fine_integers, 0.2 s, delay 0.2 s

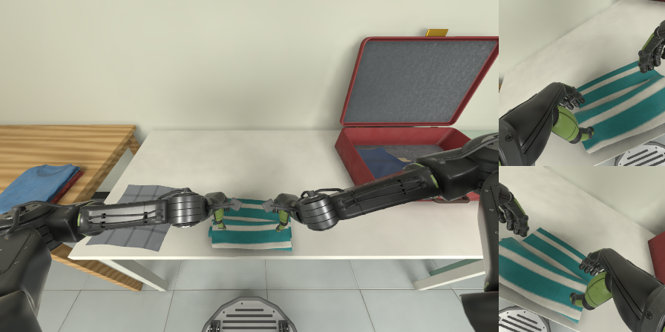R 380 -91 91, -10 21 -97, 99 0 -10, 52, tips 15 13 124, 21 80 125, 4 80 125, -13 81 122, -28 83 110. L 385 82 91, -10 -19 -98, -100 1 10, 53, tips 15 -13 124, 21 -81 125, 4 -80 125, -13 -81 122, -28 -83 109. Base. Head 0 46. Camera 104 0 625, 69 0 -72, 0 -100 0
37993,-9119,9054,-20765,-20526,-1108,5192,1537,1321,12412,2089,7988,12501,384,8039,12542,-1251,8104,12169,-2766,8278,10951,38520,8190,9088,20754,-20726,1010,5263,1529,-1284,12441,2122,-8051,12535,401,-8044,12542,-1295,-8119,12183,-2798,-8301,10943,0,0,0,7,8008

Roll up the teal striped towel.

35139,-9216,7868,-21291,-21362,-2606,5773,1532,968,12412,2090,8331,12501,382,8381,12540,-1252,8447,12169,-2773,8638,10950,35529,8019,7989,21232,-21482,2490,6037,1523,-852,12441,2124,-8508,12535,399,-8505,12540,-1297,-8539,12183,-2690,-8661,10942,2,1,0,7,7991
